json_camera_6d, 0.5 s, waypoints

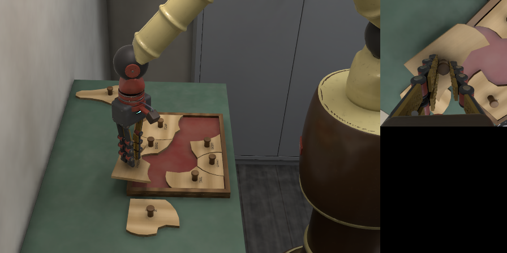R -152 75 1423, -5 81 59, 68 -40 62, 18. Base. Camera 1017, 4 -80 -59
{"arm": {"position": [-0.152, 0.075, 1.423], "rotation": [-0.735, -0.429, 0.525, 0.676, -0.405, 0.616], "gripper": 0.018}, "base": [0.000, 0.000, 0.000]}

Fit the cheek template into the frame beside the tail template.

{"arm": {"position": [-0.113, 0.091, 1.471], "rotation": [-0.827, -0.356, 0.435, 0.561, -0.471, 0.681], "gripper": 0.001}, "base": [0.000, 0.000, 0.000]}
